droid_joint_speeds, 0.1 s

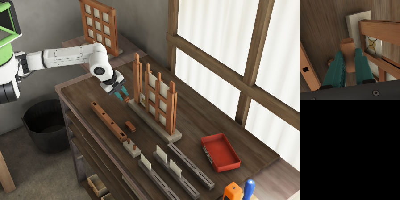R joints -51 66 92 105 -53 -72 58, 835 -82 992, 40 -17 -90, 82 -36 44, 21. Torso joints 546. Base. Camera -144 -819 1980, 66 40 -64, 51 -86 0

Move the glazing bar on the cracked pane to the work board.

[0.33, 0.06, 0.05, -0.54, -0.36, -0.37, 0.21, 0.82, 0.000, 0.000, 0.000, 0.00]
